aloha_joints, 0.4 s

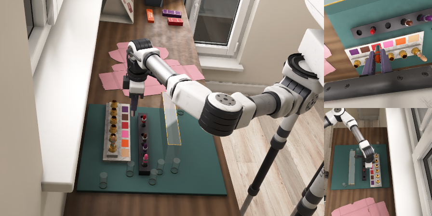R joints -38 99 91 102 82 87 116, 733 -114 934, 1 0 -100, 0 100 0, 13. Torso joints 635. Base. Camera 803 848 1723, -14 -76 -63, -99 7 13
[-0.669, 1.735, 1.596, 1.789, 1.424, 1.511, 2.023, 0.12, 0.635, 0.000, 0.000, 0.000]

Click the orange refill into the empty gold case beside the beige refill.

[-0.722, 1.715, 1.611, 1.622, 1.436, 1.521, 2.235, 0.00, 0.635, 0.000, 0.000, 0.000]
